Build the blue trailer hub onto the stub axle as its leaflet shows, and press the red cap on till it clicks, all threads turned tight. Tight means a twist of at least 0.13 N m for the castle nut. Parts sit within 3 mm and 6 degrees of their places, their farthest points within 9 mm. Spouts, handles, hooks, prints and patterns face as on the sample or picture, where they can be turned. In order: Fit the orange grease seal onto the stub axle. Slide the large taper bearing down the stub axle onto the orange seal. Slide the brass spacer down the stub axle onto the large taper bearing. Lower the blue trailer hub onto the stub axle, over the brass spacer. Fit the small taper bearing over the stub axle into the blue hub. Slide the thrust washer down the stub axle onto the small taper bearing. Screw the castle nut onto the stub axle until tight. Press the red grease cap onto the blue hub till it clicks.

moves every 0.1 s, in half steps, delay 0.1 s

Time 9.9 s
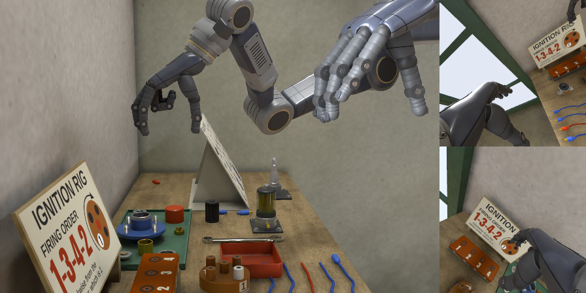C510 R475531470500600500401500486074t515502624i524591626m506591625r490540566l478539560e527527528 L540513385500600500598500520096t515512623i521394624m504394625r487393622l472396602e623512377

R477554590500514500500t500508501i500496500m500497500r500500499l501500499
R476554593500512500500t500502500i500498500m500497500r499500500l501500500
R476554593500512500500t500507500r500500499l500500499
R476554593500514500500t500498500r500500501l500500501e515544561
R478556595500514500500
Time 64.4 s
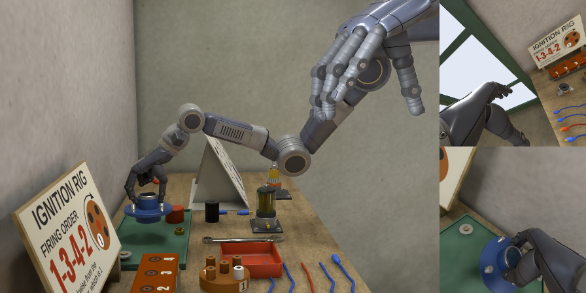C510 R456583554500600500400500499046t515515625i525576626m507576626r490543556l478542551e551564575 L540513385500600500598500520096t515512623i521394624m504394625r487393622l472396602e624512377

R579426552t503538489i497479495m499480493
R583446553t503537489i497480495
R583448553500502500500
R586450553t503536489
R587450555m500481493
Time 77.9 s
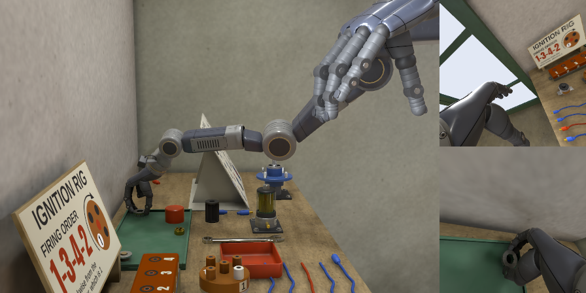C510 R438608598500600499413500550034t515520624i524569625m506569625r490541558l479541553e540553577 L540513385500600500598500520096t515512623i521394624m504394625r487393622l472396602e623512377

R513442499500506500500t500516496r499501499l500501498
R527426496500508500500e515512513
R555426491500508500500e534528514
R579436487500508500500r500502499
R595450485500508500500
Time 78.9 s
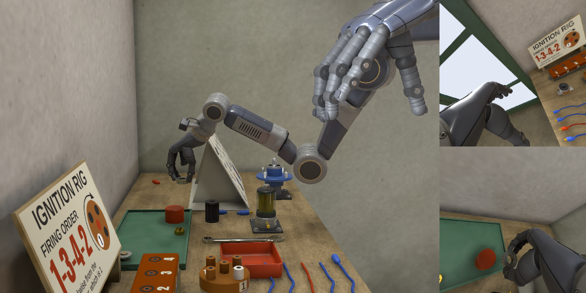C510 R474581591499600500421499562034t515521624i524569625m506569625r490543556l478542551e561569576 L540513385500600500598500520096t515512623i521394624m504394625r487393622l472396602e623512377

R606474488499506499500
R608474495500508497500
R606476505500508497500e553520482
R604478518499508499500e551516484
R600480536499508499500
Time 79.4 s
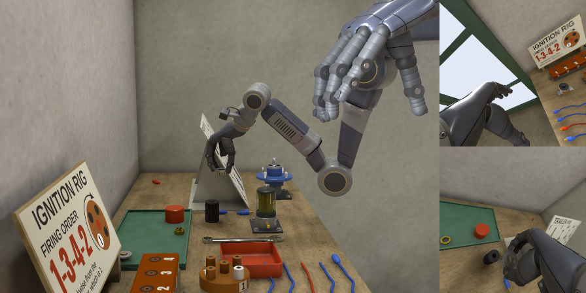C510 R505574591499600500427499568034t515521624i524569625m506569625r490543556l478542551e580578569 L540513385500600500598500520096t515512623i521394624m504394625r487393622l472396602e623512377

R594482553500508497500
R583484570500506497500
R571488581501506499500
R560492590500508500500
R553494597500508500500
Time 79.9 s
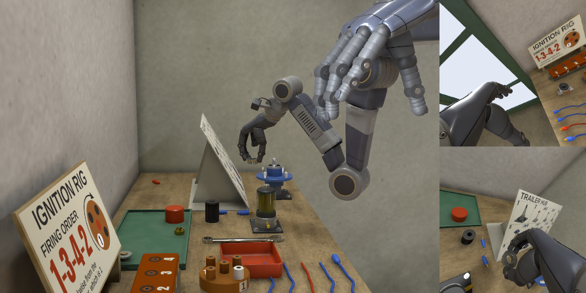C510 R525570607499600500431500572034t515521624i524569625m506569625r490543556l478542551e586579566 L540513385500600500598500520096t515512623i521394624m504394625r487393622l472396602e623512377

R546494601500508500500
R541496602501508499500
R541496602501508499500
R543496601500508500500e497486548
R541500599500508500500e501484550
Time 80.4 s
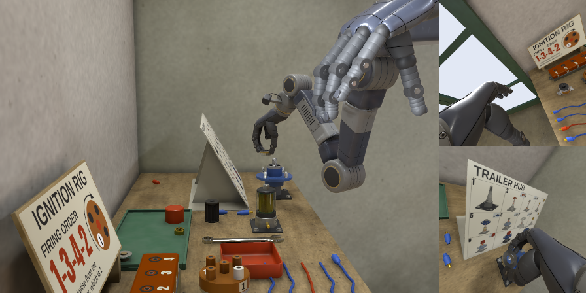C510 R536569634500600500436500577034t515521624i524569625m506569625r490543556l478542551e584577575 L540513385500600500598500520096t515512623i521394624m504394625r487393622l472396602e623512377

R540504598500508500500
R536514585501508501500
R528522568503508500500
R515526538501508499500
R508522514500506500500
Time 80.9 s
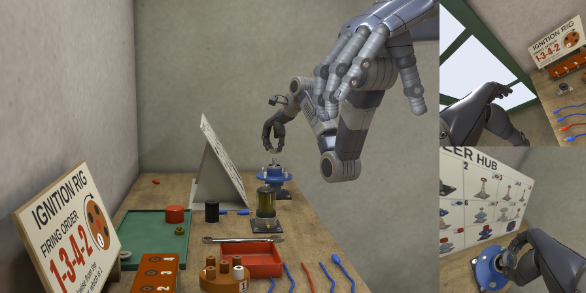C510 R545573657500600499442500582033t515521624i524569625m506569625r490543556l478542551e584573585 L540513385500600500598500520096t515512623i521394624m504394625r487393622l472396602e623512377

R503512503
R503504500
R501500499503500500500
hold
hold
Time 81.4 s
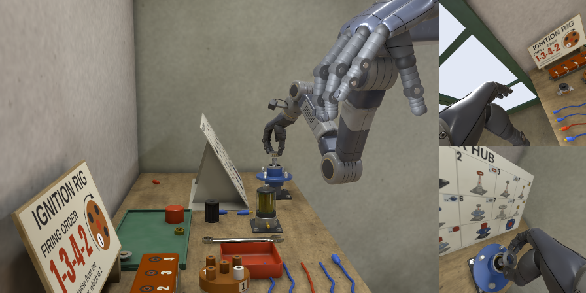C510 R546575657500600500444500583034t515521624i524569625m506569625r490543556l478542551e585574584 L540513385500600500598500520096t515512623i521394624m504394625r487393622l472396602e623512377

R501504501
R501508501
R501510501
R500512500
R501516499
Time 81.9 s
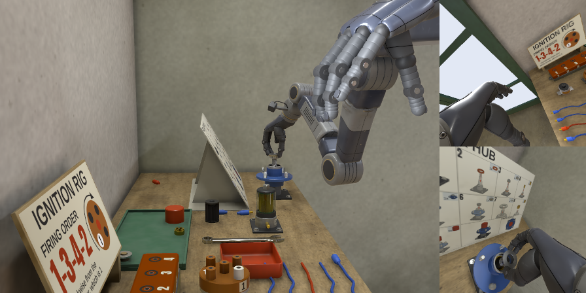C510 R545578658500600500444500583033t515521624i524569625m506569625r490543556l478542551e585575582 L540513385500600500598500520096t515512623i521394624m504394625r487393622l472396602e623512377

R503518500
R503522500
R501526501
R503520500
R503512500
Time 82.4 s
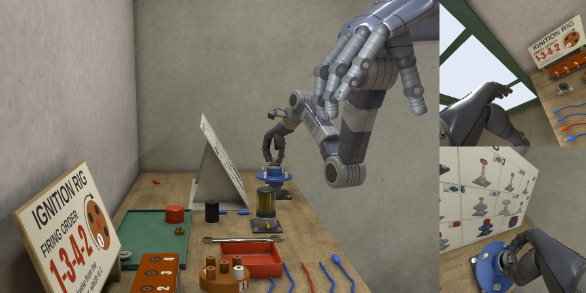C510 R545584658500600500444500583034t515521624i524569625m506569625r490543556l478542551e586576579 L540513385500600500598500520096t515512623i521394624m504394625r487393622l472396602e623512377

hold
hold
hold
R501498501t500508499i499496499m500495499
R501496501t501500500i500499500m500499500
Rt500499500i500502500m500501500
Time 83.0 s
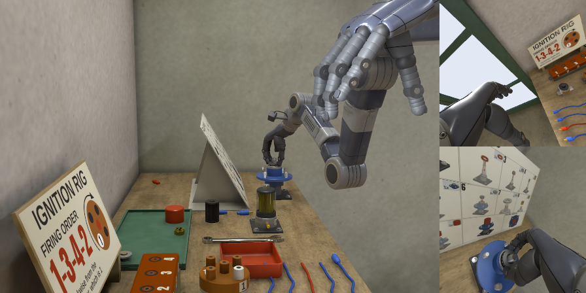C510 R545584658500600500444500583034t515520624i524569625m506569626r490543556l478542551e586576578 L540513385500600500598500520096t515512623i521394624m504394625r487393622l472396602e623512377

R501494499t500498500i500503500m500503500
R501492499t500497500i500504500m500504500
R501486501t500493500i500509500m500509500r500499502l500499501
R501476499497498500500t500485500i500517500m500516499r500496504l501497503
R499464493497494500500i500516500m500516499r500499505l501498505
